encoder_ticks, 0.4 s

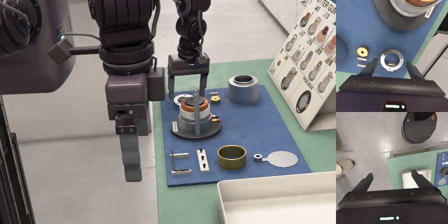R joints 14 136 -16 115 -72 41 109, 336 -466 314, 0 0 -100, 0 100 0, 110. L joints 105 57 -129 111 -70 0 -112, 386 305 45, -11 9 -99, -96 -28 8, 83. Torso joints 786. Base. Camera 426 -1080 672, -6 89 -44, 100 4 -7
2211,3592,1871,3353,1234,2513,3290,110,3241,2693,578,3315,1248,2048,772,83,786,0,0,2048

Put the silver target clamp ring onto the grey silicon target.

2212,3592,1871,3354,1234,2513,3290,110,3215,2690,571,3302,1272,2031,764,83,786,0,0,2048
